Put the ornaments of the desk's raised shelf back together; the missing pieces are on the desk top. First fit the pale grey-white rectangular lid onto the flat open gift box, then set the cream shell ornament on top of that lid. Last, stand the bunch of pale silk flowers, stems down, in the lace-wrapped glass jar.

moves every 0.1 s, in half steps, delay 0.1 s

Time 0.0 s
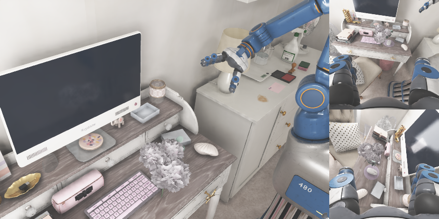C537 R559628478430554453429457556115t500428616i515570617m485570617e651552474 L617642355429539558558486580115t500572616i515429617m485429617e696566361

hold
R500494500 L500494500
R500480500e500482500 L500480500e500482500
R500464500e500464500 L500464500e500464500
R500454502e502458498 L500452500e502456502
R502452500e506460497 L500452502e504458504
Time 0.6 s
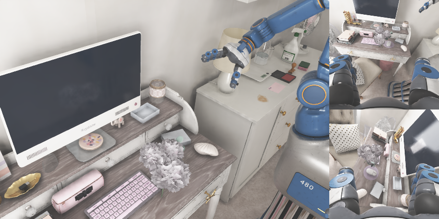C537 R559619478430554453429457556115t500428616i515570617m485570617e651546473 L616633355429539558558486580115t500572616i515429617m485429617e696560361

R502456500e504460500 L500456502e502458502
R500460500e498460500 L502460500e498460500
R500466500e496460502 L500466500e498462498
R500476500e491464505 L498476500e493468493
L500492500
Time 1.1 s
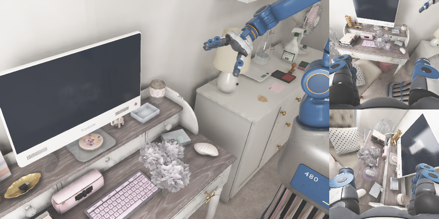C537 R559610478430554453429457556115t500428616i515570617m485570617e651535474 L616624355429539559558486580115t500572616i515429617m485429617e696549361

hold
hold
hold
R500498502
Rt500499500i500501500m500501500
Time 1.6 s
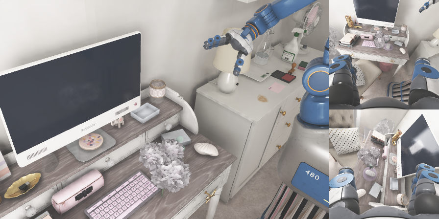C537 R559610478430554453429457556115t500428616i515570617m485570617e651535474 L617625355429539558558486580115t500572616i515429617m485429617e696549361

Rt500495497i500505497m500505497
Rt500488491i500512492m500512492
Rt500483487i500517488m500517488
Rt500484487i500517487m500517487
hold
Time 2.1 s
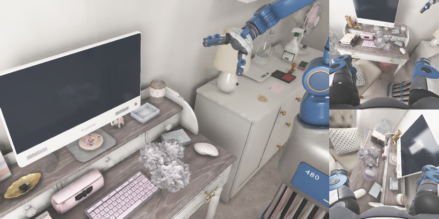C537 R559610478430554453429457556115t500412604i515587607m485587607e651535474 L617625355429539558558486580115t500572616i515429617m485429617e696549361

hold
hold
hold
R495516507499506492500t500505505i500496503m500496503
R487534512496512484500t500505505
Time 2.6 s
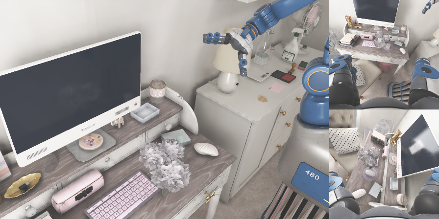C537 R558613479431556454429461558115t500411602i515589604m485589604e650535474 L617625355429539558558486580115t500572616i515429617m485429617e696549361

R482546516496518478500i500496504m500496504
R478556521495522474500t500505504i500495504m500495504
R478560521495522472500t500505504i500495504m500495504
R478562521495522472500i500498501m500498501
R480562520497524472500t500500501
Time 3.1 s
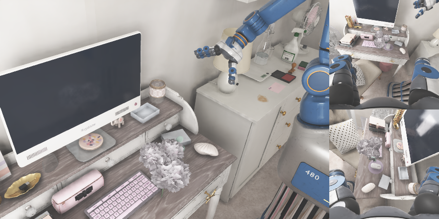C537 R552629485439571464435482574115t500417608i515584609m485584609e636536480 L617625355429539558558486580115t500572616i515429617m485429617e696549361

R480562518497524472500t500503503i500497502m500497502
R480562516495524472500t500501501i500498502m500498502
R480564516495524472500t500503502
R482564516497522472500t500500499i500499501m500499501
R484564516495522472500
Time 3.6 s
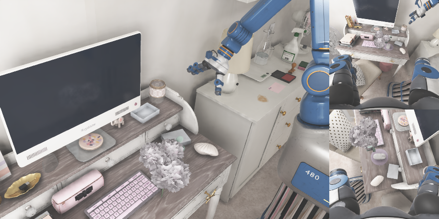C537 R547645489452583472449499586115t500419610i515582610m485582610e620541489 L616625355429539558558486580115t500572616i515429617m485429617e696549361

R483564514495524472500
R483564514497526474500
R485558512500530484500t500499500
R487550510504534496500
R491542507504532502500
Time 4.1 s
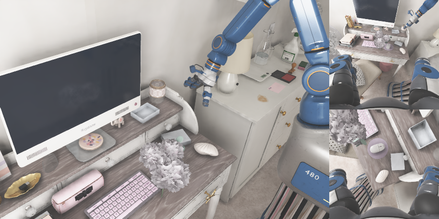C537 R542662492461590482475509596115t500417608i515582610m485582610e606549495 L616625355429539558558486580115t500572616i515429617m485429617e696549361

R493538507504530502500
R494536505504526500500e492530549
R496528504504520500500e504534570
R497518506502516502500e507532564
R494514503502514502500e501530546
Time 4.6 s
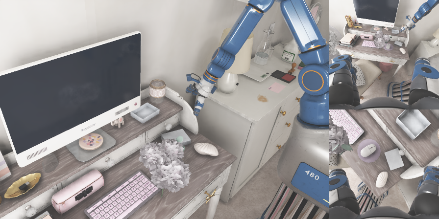C537 R541672494457590495499505600115t500417608i515582610m485582610e604557508 L616624355429539558558486580115t500572616i515429617m485429617e696549361

R494516501502514502500
R492526503502520502500
R491540505504530502500
R489548507504536502500
R489548505504536502500
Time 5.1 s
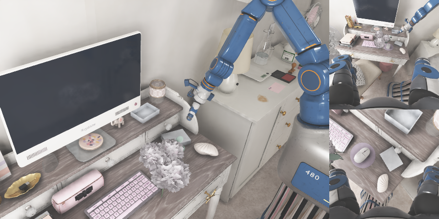C537 R538680495457590507522503598115t500417608i515582610m485582610e600570519 L617625355429539558558486580115t500572616i515429617m485429617e696549361

R491548505506536501500
R490548503506536501500
R490550503506536501500
R491550505506536499500e462568504
R491548505504536500500
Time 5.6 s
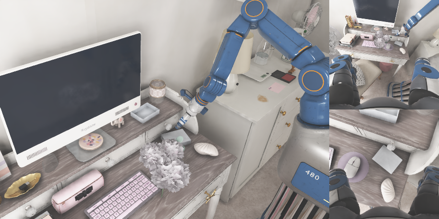C537 R535696496464589528557497582115t500417608i515582610m485582610e589588522 L616625355429539558558486580115t500572616i515429617m485429617e696549361

R493548505506536501500
R492550503506536501500
R490550503504536502500
R491548505506536501500
R492548503506536501500
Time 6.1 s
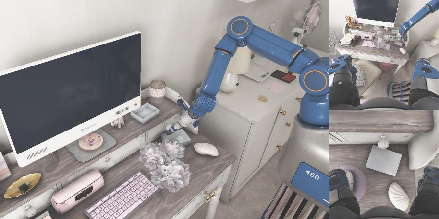C537 R533708497474587542580495560115t500417608i515582610m485582610e579606518 L616625355429539558558486580115t500572616i515429617m485429617e696549361

R494544503504530502500e480558482
R494534501504524502500e486546485
R496520500502516500500e491530489
R500508500
R500500502500502500500
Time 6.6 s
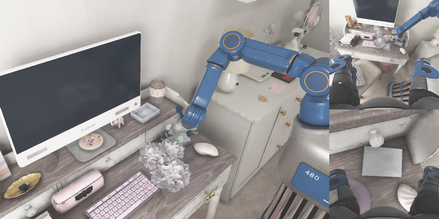C537 R532716498483586549590493543115t500417608i515582610m485582610e576616515 L616625355429539558558486580115t500572616i515429617m485429617e696549361

hold
hold
hold
R498518502504498502500t500503502i500496502m500496502
R499538506506498503500i500498502m500498502
R497548506t500509506i500492505m500492505
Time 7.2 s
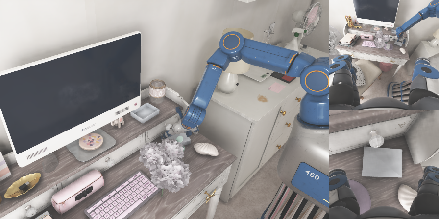C537 R531719498482584551590493543115t500418609i515580611m485580611e575619513 L617625355429539558558486580115t500572616i515429617m485429617e696549361

R496550504t500501501i500499501m500499501
R498544504t500501500i500499500m500499500
R500534502t500498499i500501499m500501499
R500518500
hold
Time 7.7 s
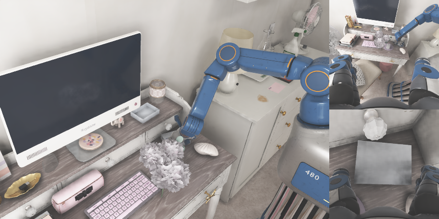C537 R531731499482584551590493543115t500421611i515578613m485578613e574628511 L616625355429539558558486580115t500572616i515429617m485429617e696549361

hold
R502498500
Rt500508505i500498502m500498502
Rt500513505i500492505m500492505
Rt500516504i500488504m500488504
Ri500486503m500486503
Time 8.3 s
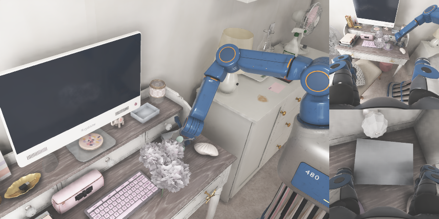C537 R531731499482584551590493543115t500431616i515573616m485573616e574627511 L616625355429539558558486580115t500572616i515429617m485429617e696549361

Rt500502500i500488501m500497501
Rt500497500i500489500m500502500
Rt500500501i500496500m500496502
Rt500508502i500500501m500490503
Rt500513503i500499502m500487504
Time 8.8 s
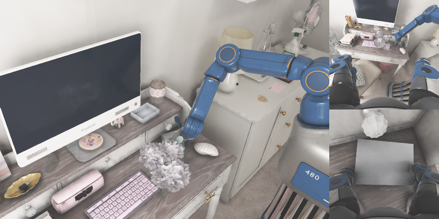C537 R531731499482584551590493543110t500433616i515560618m484571616e574627511 L617625355429539558558486580115t500572616i515429617m485429617e696549361

Rt500515503i500496502m501487504
Rm501487504
Rm501486504
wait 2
R500498500
R500496500
R500494498
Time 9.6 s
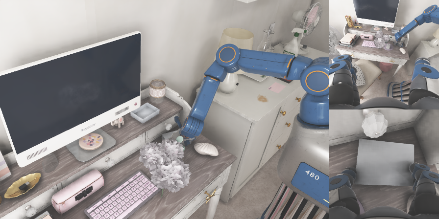C537 R531731499482584551590493543106t500436616i515558619m484571615e574627511 L616625355429539558558486580115t500572616i515429617m485429617e696549361

R505488489
R508480479e498494498
R501462476e496482496
R495444476e496462498
R506426479493490493500e506438513 Le502502504
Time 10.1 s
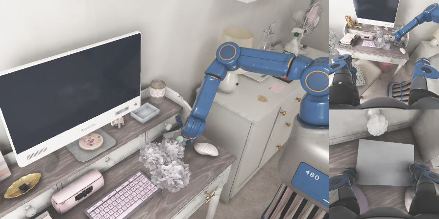C537 R531724495482584551590493543106t500436616i515558619m484571615e573622511 L616625355429539558558486580115t500572616i515429617m485429617e696549361

R520416484486480485500t500510502i500496501m502485505e519416528
R519412492482478482500e528410531
R507416495484476484500e531418527
R476428505497478494500e519442510
R444442517511480505500
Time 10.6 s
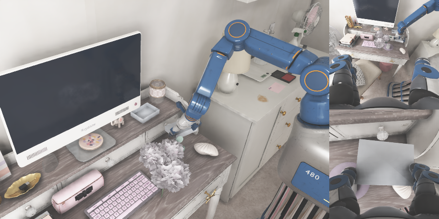C537 R532699492482591538578489562106t500436616i515558619m484571616e579601517 L617625355429539558558486580115t500572616i515429617m485429617e696549361

R424458523519482510500
R419472527524482515500
R417480532524482517500
R417482534522482516500e484520484
R424488537517486512500
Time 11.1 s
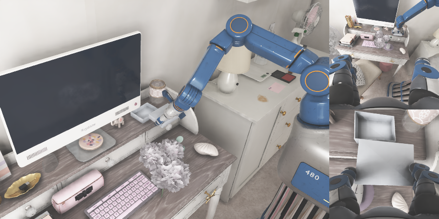C537 R510691500464578551568484572106t500436616i515558619m484571616e575600511 L617625355429539558558486580115t500572616i515429617m485429617e696549361

R432496540511492507500
R446500534
R463502528500500502500
R484500516
R496500504
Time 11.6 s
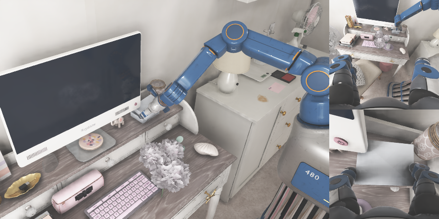C537 R497691508460574553566483573106t500436616i515558619m484571616e573605509 L616625355429539558558486580115t500572616i515429617m485429617e696549361

hold
hold
hold
R498502502500498502500
R494504503t500509502i499498500
R492506503
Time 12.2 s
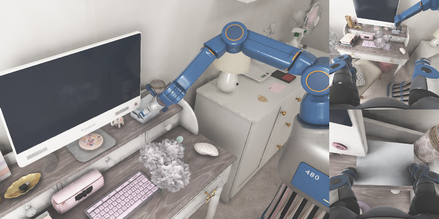C537 R496692508459574553566484574106t500436616i515558619m484571616e573605509 L616625355429539558558486580115t500572616i515429617m485429617e696549361

R490506503
R492506503500500502500
R496508502
R496510504498500502500m501486504
R498508504t500508502
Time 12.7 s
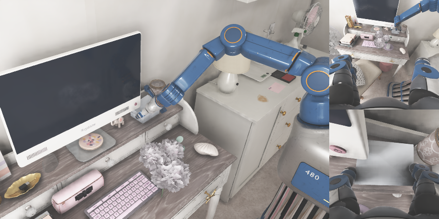C537 R494694509458574553566485574106t500436616i515558619m484571616e573608509 L616625355429539558558486580115t500572616i515429617m485429617e696549361

R498506504
R496504504498498500500
R495500507496498498500
R495500509491500493500
R497500506489500489500
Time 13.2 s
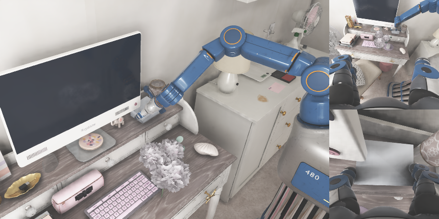C537 R494695510458576550565486575106t500435616i515557619m484571616e573608510 L616625355429539558558486580115t500572616i515429617m485429617e696549361

R499500506489500489500
R501500506491500491500
R503500506
R504500504498500500500
R504500504498500502500
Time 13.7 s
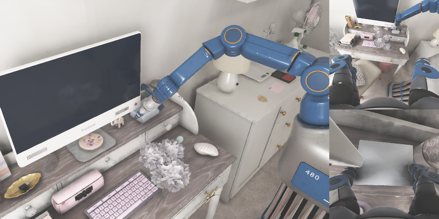C537 R494695512464582544564488576106t500435616i515557619m484571616e574608511 L616625355429539558558486580115t500572616i515429617m485429617e696549361

R504500504498500504500
R504502504496500504500
R504504502494500505500
R502504502496500504500
R500504502498500502500
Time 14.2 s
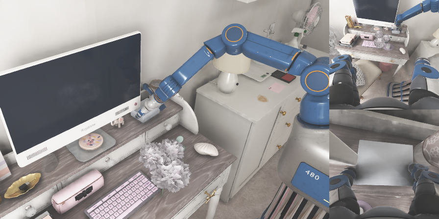C537 R494696512461582542565492576106t500435616i515557619m484571616e575608513 L616625355429539558558486580115t500572616i515429617m485429617e696549361

R500508500498500500500
R500510500498500498500
R500510500
R498510498498500498500e500514502
R500510498
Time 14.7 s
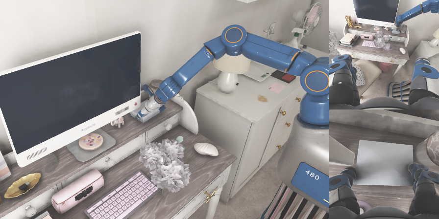C537 R494699512461583540565493576106t500435616i515557619m484571616e575610513 L616625355429539558558486580115t500572616i515429617m485429617e696549361

R500510500
R500510498
R500508498
R500508498
hold
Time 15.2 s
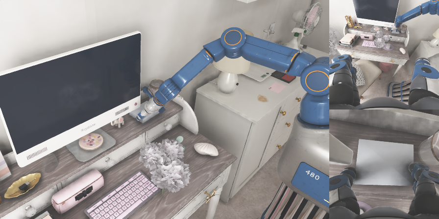C537 R494700512462583541565493576106t500435616i516557619m484571616e575612513 L617625355429539558558486580115t500572616i515429617m485429617e696549361

hold
R500500500500500500500
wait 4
Rt500504501m501492503
Rt500501500i499500500m500499500
Rt500499500i500501500m500501500
Rt500499500i500502500m500501500
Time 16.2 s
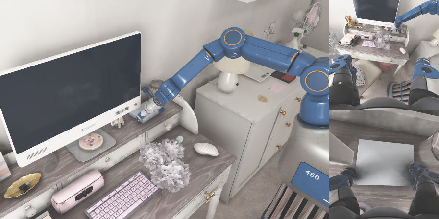C537 R494700512462583541565493576110t500433615i515558619m484573615e575612513 L616625355429539558558486580115t500572616i515429617m485429617e696549361

Rt500498500i500503500m500501500
Rt500498500i500504500m500502500
Rt500492499i500513498m500505498
Rt500490497i500514497m501506497
Rm501502499
Rt500498499i500506497m501498501
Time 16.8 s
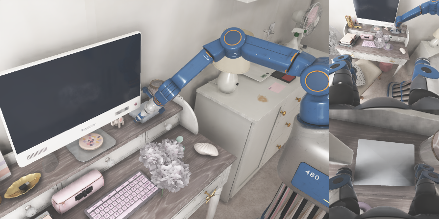C537 R494700512462583541565493576115t500424613i515572617m485579613e575612513 L616625355429539558558486580115t500572616i515429617m485429617e696549361

Rm500496502
hold
R504494498
R511484491m500499501
R522472479498496500500
R540464463494490499500
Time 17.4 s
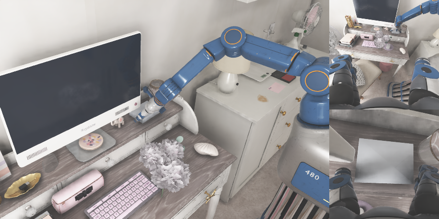C537 R496698510461583540564493576115t500424613i515574615m485575614e576608514 L616625355429539558558486580115t500572616i515429617m485429617e696549361

R559464453492484499500
R572472445490478499500e536446530
R585488452488474499500
R595502467486474500500
R600516480486474498500
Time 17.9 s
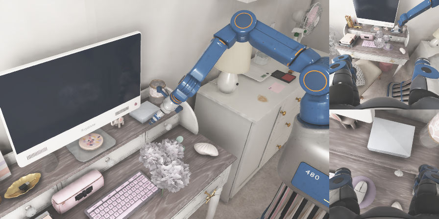C537 R514691498455586525549500587115t500424613i515574615m485575615e586593522 L616625355429539559558486580115t500572616i515429617m485429617e695549361

R602526490488472497500e556492552
R600534497488474499500
R598540493490476501500
R595544487498482502500
R595546485511492505500e528570537
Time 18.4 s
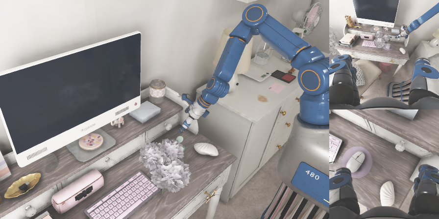C537 R545701494451587505525509596115t500424613i515574615m485575615e600597535 L617624355429539559558486580115t500572616i515429617m485429617e695549361

R591546482519498508500e515590528
R588548480523500509500
R580544481521500510500
R566536482517500508500
R545524489513500507500
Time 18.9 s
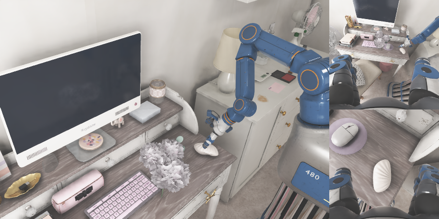C537 R568713489444581520524493597115t500424613i515574615m485575615e602622539 L616625355429539558558486580115t500572616i515429617m485429617e695549361

R522512496
R504504500502500500500
hold
hold
R498514502t500505502i500495502m500495502
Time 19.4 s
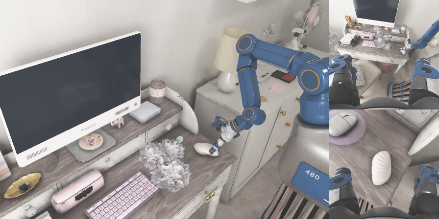C537 R570715488443579522524490597115t500424613i515574615m485575615e601626538 L616625355429539558558486580115t500572616i515429617m485429617e695549361

R494530503t500512502i500490502m500489502e506526501
R490540503t500512502i500489502m500488502
R490544503t500511501i500488501m500489501
R492546501t500512500i500488500m500488500
R494546501t500512500i500488500m500488500
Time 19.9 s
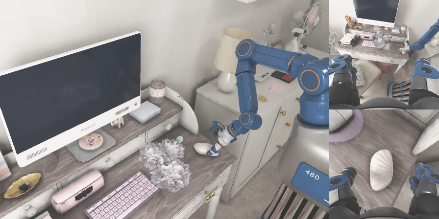C537 R568726489444579522524490597098t500439616i515560617m485560617e601634537 L616625355429539558558486580115t500572616i515429617m485429617e696549361

R494538501t500512500i500488500m500488500
R498528502t500512500i500488500m500488500
R500516500t500512500i500488500m500488500
R500504500t500512500i500488500m500488500
Rt500512500i500488500m500488500
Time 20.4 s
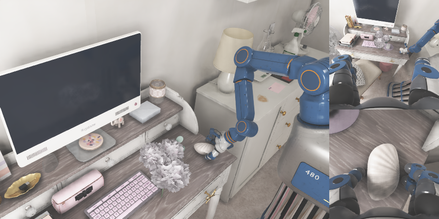C537 R567733489443579522524490597065t500456616i515543617m485543617e601639536 L616625355429539558558486580115t500572616i515429617m485429617e696549361

Rt500501500i500499500m500499500
Rt500504499i500497499m500497499
Rt500507498i500494499m500495499
Rt500512497i500491498m500491498
Rt500510497
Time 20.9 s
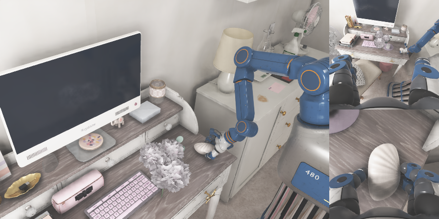C537 R567732489444579522524490597054t500462616i515539617m485538617e601639536 L616625355429539558558486580115t500572616i515429617m485429617e695549361

Rt500512497i500489498m500490498
hold
hold
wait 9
R500494500
R500488500
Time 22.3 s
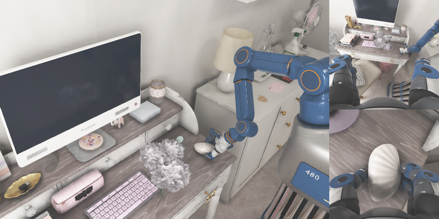C537 R567732489444579522524490597052t500463615i516537617m483538617e601639536 L616625355429539558558486580115t500572616i515429617m485429617e695549361

R500478500
R500468500i498492498m503489498e505482507
R500462500e503472510
R502460502t500511497i497494498m505487497e499468506
R500472502
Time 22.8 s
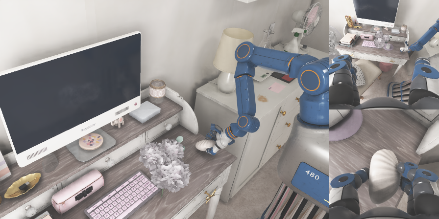C537 R567723489443579522524490597049t500464615i516534617m482538617e601632537 L616625355429539558558486580115t500572616i515429617m485429617e695549361

hold
hold
hold
R486484504504502502500i496494499m506487497
R471466509507504505500
R457452515509504507500
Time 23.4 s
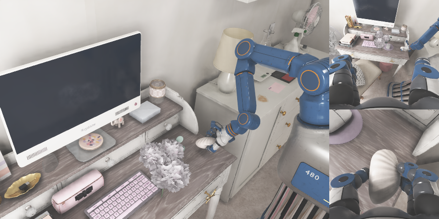C537 R565720489443578524525489596049t500465615i516534617m483538617e599629537 L617625355429539558558486580115t500572616i515429617m485429617e696549361

R448442520513504507500
R442438521515506506500i496494498m507487497e478456486
R438440519513506507500
R434442520511506509500
R432446520509504509500
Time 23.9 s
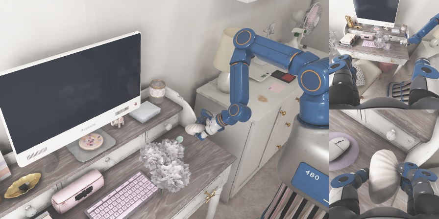C537 R547703495439570537532479593048t500464615i516533617m483537617e594615534 L616625355429539558558486580115t500572616i515429617m485429617e696549361

R428450518505500509500
R423454517501498512500i495494498m508487496e500464498
R421462515499496512500e497478494
R419470515499496512500e495486494
R415476516499496510500e491494491
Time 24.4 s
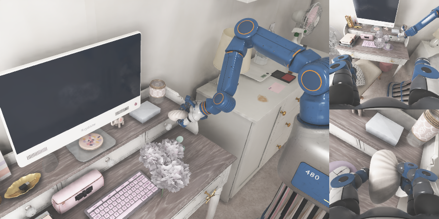C537 R526692500432563537532480593049t500464615i516533617m483537617e592607531 L617625355429539558558486580115t500572616i515429617m485429617e695549361

R415482518499496510500e491502493
R416486526499496512500e494512497
R421494533497496512500
R426500541497496510500i494494498m509488497
R435506544499496510500
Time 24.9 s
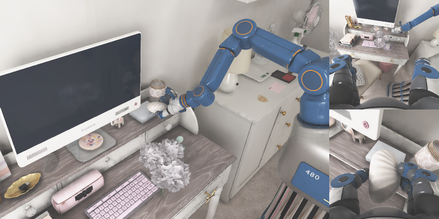C537 R505689507425557534531484594049t500464615i516533617m483537617e589610530 L616625355429539558558486580115t500572616i515429617m485429617e695549361

R452508540499496508500
R469508530499498506500
R486504518
R497500506
hold
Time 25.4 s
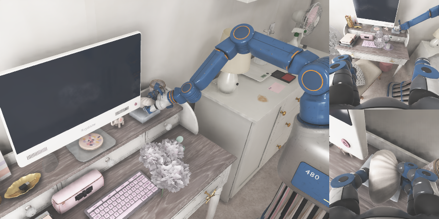C537 R495691515422553532530487594049t500464615i516533617m484538617e589613530 L616625355429539558558486580115t500572616i515429617m485429617e695549361

hold
R500510502
R498520502i493494498m509487496
R496520502
R496516502
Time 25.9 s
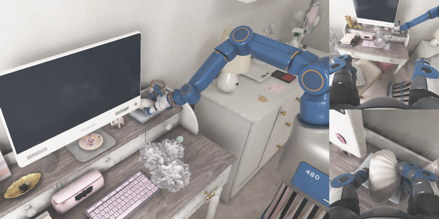C537 R494694516422553532530487594049t500464615i516533617m485538617e588616529 L616625355429539558558486580115t500572616i515429617m485429617e695549361

R498510502
R500506502
hold
hold
R500502500
